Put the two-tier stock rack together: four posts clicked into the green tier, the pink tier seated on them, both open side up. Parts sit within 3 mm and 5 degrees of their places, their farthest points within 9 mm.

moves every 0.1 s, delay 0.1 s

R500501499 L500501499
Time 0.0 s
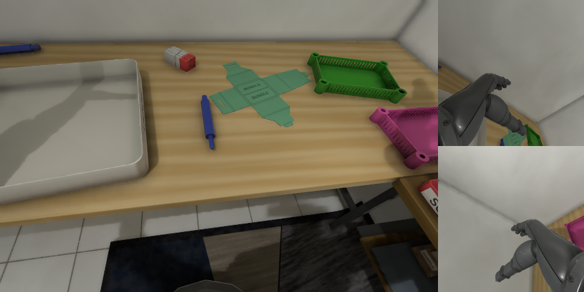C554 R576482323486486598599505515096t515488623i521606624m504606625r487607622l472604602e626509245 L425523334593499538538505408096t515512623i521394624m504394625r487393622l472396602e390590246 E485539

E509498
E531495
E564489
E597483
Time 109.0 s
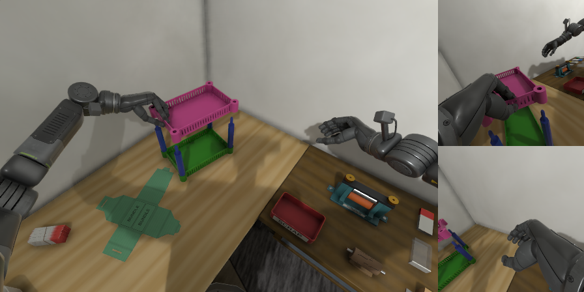C548 R579611361433564538545493589037t515520624i521572626m504573625r487573621l472575609e632569250 L456611377559580492430546445002t515466624i521448626m504450623r488453622l472451609e396593294 E508548

Le501501500
hold
L500500499501500500500
hold
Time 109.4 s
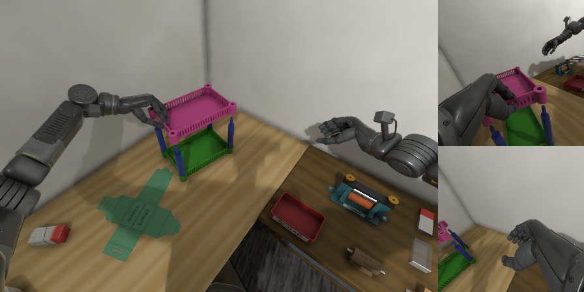C548 R579611361433564538545493589037t515520624i521572626m504573625r487573621l472575609e632569250 L455613377559580492430546445002t515466624i521448626m504450623r488453622l472451609e396593294 E508548

hold
L500503499
L500505499501500500500
L500508499
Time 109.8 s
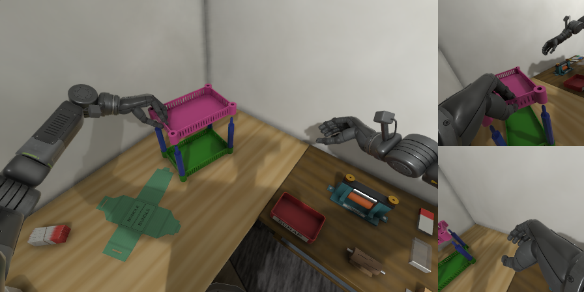C548 R579611361433564538545493589037t515520624i521572626m504573625r487573621l472575609e632569250 L455614377558581492430546445002t515466624i521448626m504450623r488453622l472451609e396593294 E508548

L500508499501500501500
L500509499
L500507499
L500506499
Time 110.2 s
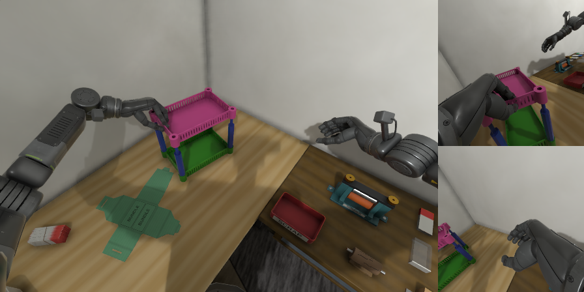C548 R579611361433564538545493589037t515520624i521572626m504573625r487573621l472575609e632569250 L455617377557582492429545446002t515466624i521448626m504450623r488453622l472451609e397594294 E508548

L499506499
L499506499
L500506499
L500504499
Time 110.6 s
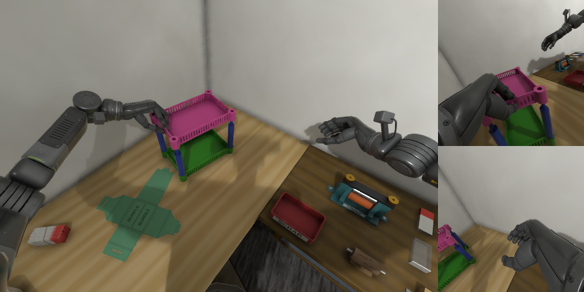C548 R579611361433564538545493589037t515520624i521572626m504573625r487573621l472575609e632569250 L455620377557582493429545446002t515466624i521448626m504450623r488453622l472451609e398595294 E508548

L500503499
L500502499
hold
hold
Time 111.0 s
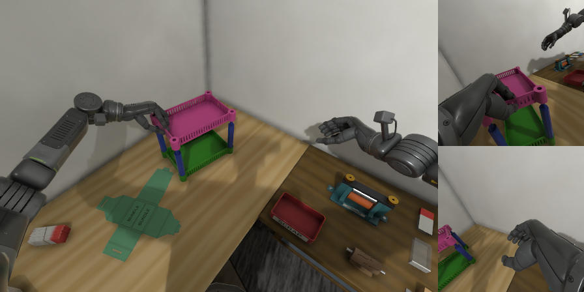C548 R579611361433564538545493589037t515520624i521572626m504573625r487573621l472575609e632569251 L455621377557582493429545446002t515466624i521448626m504450623r488453622l472451609e398595294 E508548

L500502499
L500504499
L500507499
L500509499
L500511498500499499500
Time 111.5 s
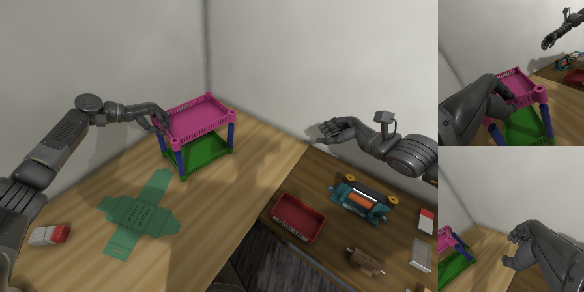C548 R579611361433564538545493589037t515520624i521572626m504573625r487573621l472575609e632569251 L455622377557582493429545446002t515466624i521448626m504450623r488453622l472451609e398596294 E508548

L500511498
L500511499
L500511499i499508497
L500509499
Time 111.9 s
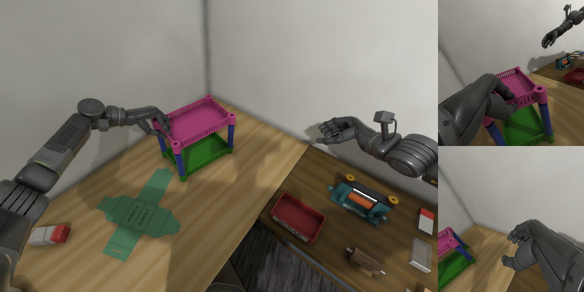C548 R579611361433564538545493589037t515520624i521572626m504573625r487573621l472575609e632569251 L455626377558581493430545445001t515466624i521448626m504450623r488453622l472451609e399597294 E508548

L500507499t502484495i499506498
L500504499t501495499i500502500
Lt500501500i500499500m500499500r500499500l500499500
Lt500502500m500498500r500498500
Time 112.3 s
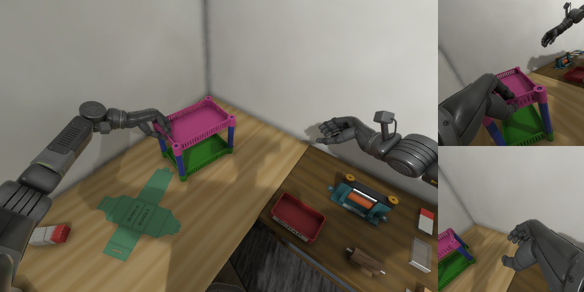C548 R579611361433564538545493589037t515520624i521572626m504573625r487573621l472575609e632569251 L455628377558581493430545445002t516466624i521448626m504450623r488453622l472451609e400598294 E508548

Lt500503500i500498501m500498500r500498500l500498500
Lt500503500i500497501m500497500r500497500l500498500
L500501499t500506500i500493500m500493501r500493500l500495500
Lt499510500i500485500m500487502r498479500l499484500
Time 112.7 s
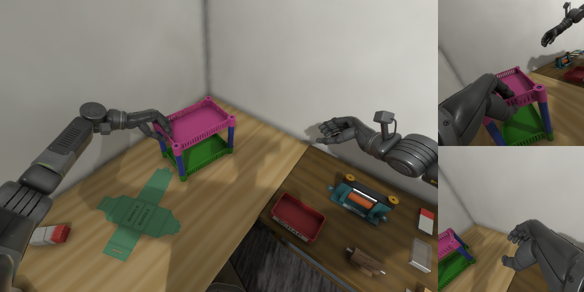C548 R579611361433564538545493589037t515520624i521572626m504573625r487573621l472575609e632569251 L455628377558581493430545445007t516469624i521445627m504448623r488451622l473449609e400598294 E508548

Lt499507500m500488502r500482500
Lt500502500i500492499m500491501r500489500l500490500
Lt500498500r501497500l501494500
hold
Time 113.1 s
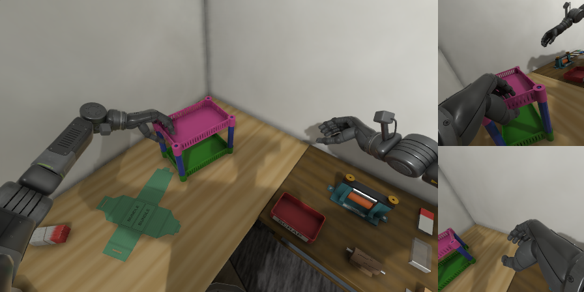C548 R579611361433564538545493589037t515520624i521572626m504573625r487573621l472575609e632569251 L456628377558581493430545445028t515476624i521432626m504434625r487432622l472434609e400599293 E508548

Ll500497500
Lt500499500
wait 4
L500501499
hold
hold
L499497499t500505500i500495500m500494500r500495500l500495500
L497492499t500511500i500489500m500489500r500489500l500489500
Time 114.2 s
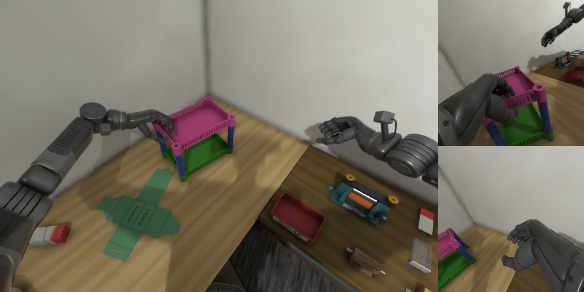C548 R579611361433564538545493589037t515520624i521572626m504573625r487573621l472575609e632569251 L455628377558581493430545445026t515474624i521432626m504433625r487432622l473430609e400599293 E508548

L495486499t500515500i500486500m500485500r500488500l500486500
L494482499r500489500
L495477496l500495500
L497474492500501500500l500498500
